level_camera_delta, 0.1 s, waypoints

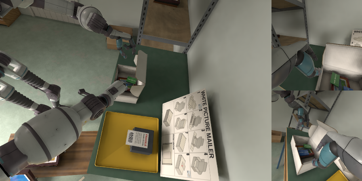R -6 707 396, 19 92 35, 67 -38 63, 20, tips 21 30 153, 22 86 155, 9 55 93. L 39 662 652, 38 83 -41, -87 17 -47, 20, tips 21 -30 154, 22 -87 155, 9 -55 93. Base. Camera 1692, 11 86 50, 99 -12 0

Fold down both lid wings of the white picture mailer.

R496492500505522503499i500500500m500500501 L504494496491482506501i500500499m500501500 B500499500
